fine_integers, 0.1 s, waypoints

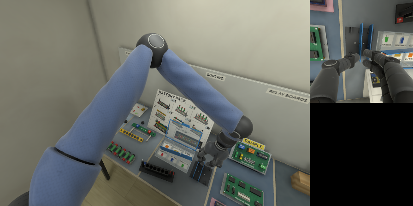R -79 -864 83, 12 4 -99, 96 23 13, 8, tips 0 -16 177, 15 14 178, -15 14 178. Base. Camera -146 -382 845, 53 -54 -65, -71 -70 1
-7941,-86415,8316,18937,24075,1656,752,0,-1571,17655,1517,1428,17796,-1517,1434,17787,0,0,0

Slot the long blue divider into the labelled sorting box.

-7856,-86399,6222,18935,24076,1685,770,0,-1541,17655,1517,1296,17788,-1517,1368,17794,3,5,9
